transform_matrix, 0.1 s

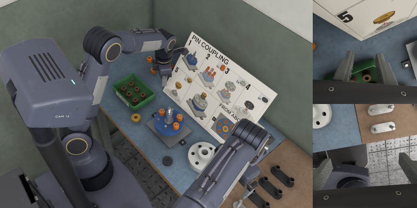R 351 -230 277, 0 0 -100, 0 -100 0, 110. L 500 304 93, 0 0 -100, -42 -91 0, 34. Base. Camera -32 -420 1133, 34 49 -80, 82 -57 0
right matrix: 1.000 0.000 -0.002 0.351 0.000 -1.000 0.001 -0.230 -0.002 -0.001 -1.000 0.277; gripper: 0.110
left matrix: 0.908 -0.418 0.000 0.500 -0.418 -0.908 -0.004 0.304 0.002 0.003 -1.000 0.093; gripper: 0.034
base: 0.000 0.000 0.000

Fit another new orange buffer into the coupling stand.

right matrix: 1.000 0.000 -0.001 0.351 0.000 -1.000 0.000 -0.230 -0.001 0.000 -1.000 0.276
left matrix: 0.909 -0.417 0.003 0.512 -0.417 -0.909 -0.001 0.354 0.003 0.000 -1.000 0.079
